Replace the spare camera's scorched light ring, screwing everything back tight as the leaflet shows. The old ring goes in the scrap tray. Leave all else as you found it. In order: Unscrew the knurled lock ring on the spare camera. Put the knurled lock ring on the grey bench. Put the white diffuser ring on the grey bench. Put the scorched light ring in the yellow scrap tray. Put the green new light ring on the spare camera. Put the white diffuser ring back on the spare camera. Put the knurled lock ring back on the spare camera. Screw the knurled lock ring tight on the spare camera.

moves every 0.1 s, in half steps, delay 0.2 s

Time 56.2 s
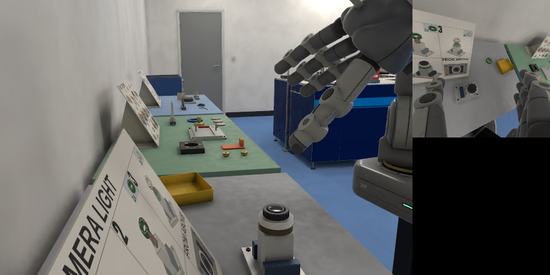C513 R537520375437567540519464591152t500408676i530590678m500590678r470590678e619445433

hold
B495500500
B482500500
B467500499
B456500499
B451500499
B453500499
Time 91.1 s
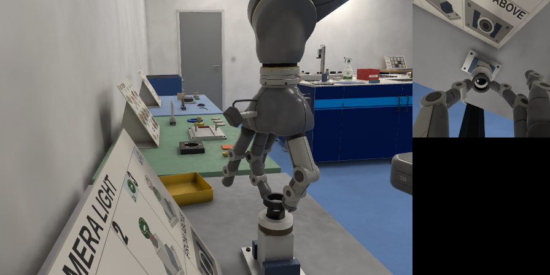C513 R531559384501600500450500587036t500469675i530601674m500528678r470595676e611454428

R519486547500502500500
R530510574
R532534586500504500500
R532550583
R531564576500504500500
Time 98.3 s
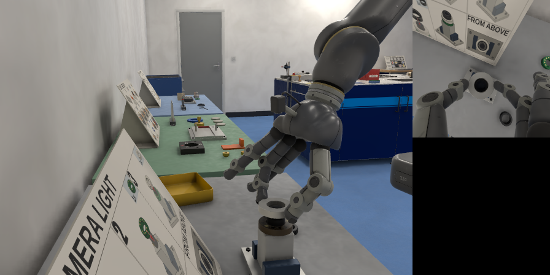C513 R532561385456587477453500588052t500461676i530611668m500537678r470604673e635446440

R476492573504504499500i500496502r500505497
R469514593504506499500i500502499
R469532596504506499500i500502498
R470548590506506500500i500499500
R473562582506506500500
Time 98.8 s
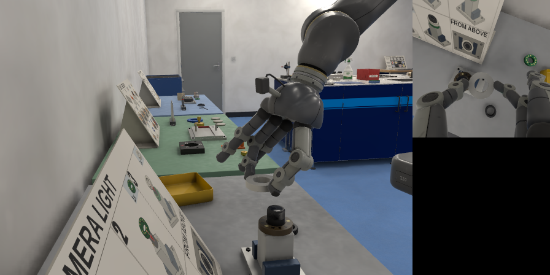C513 R526558403456588481457498590052t500461676i530606672m500537678r470606672e635446442

R478576569504506499500i500495503
R482590555506506500500i500495503
R487588537506506500500
R496576517
R500556506503502500500
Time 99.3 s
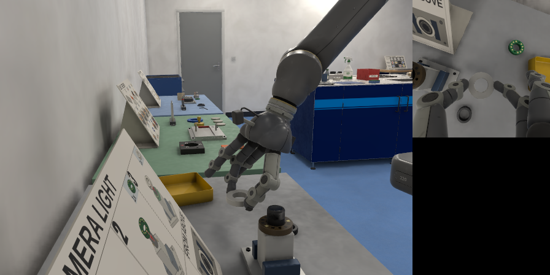C513 R519579422456589487461494592052t500461676i530600674m500537678r470607671e619450441

R501536502
R502518499
R500506500
hold
hold
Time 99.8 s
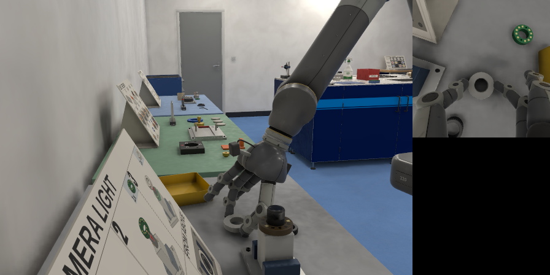C513 R519590424456589489463493592052t500461676i530599675m500537678r470607671e612452441

Rt500505499m500492498
Rt500499500m500499500
Rt500498500m500501500
Rt500497500m500502500
Rt500496500m500503500
Rt500491500i500507496m500507500r500505497
Rt500490500i500514491m500507500r500511492
Rt500490500i500515491
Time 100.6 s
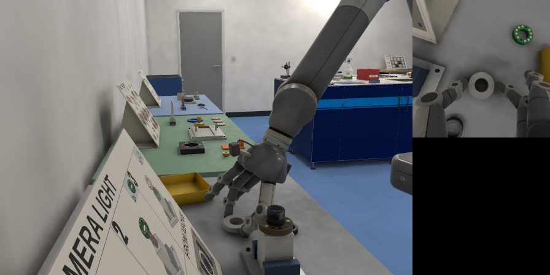C513 R519590424456589489463493592061t500457676i530600674m500542678r470608670e612452441

Rt500492500i500514490m500502500r500506495
Ri500512490r500505495
Ri500509492r500507494
Rt500498501i500506495r500508494
R500492500t500499501
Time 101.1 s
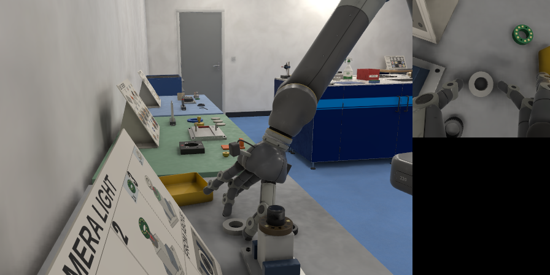C513 R519590424456589489463493592074t500448675i530620661m500546678r470618662e612452441

R500478500t500500501
R502454496500502503500t500503500
R504428489498504501500t500504500
R509414477497504500500r500502498
R511410461496506501500
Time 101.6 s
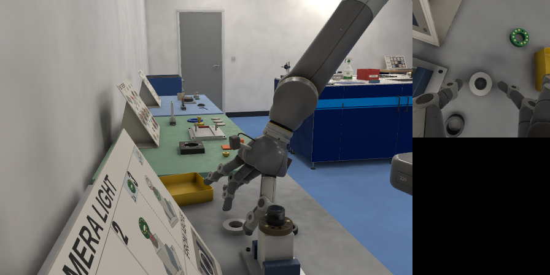C513 R519583423455589489464493593074t500448676i530624657m500546678r470623658e620449440

R518418445496506501500
R523426429497504500500
R526440420497504500500
R527454413494506500500
R528474407494506500500
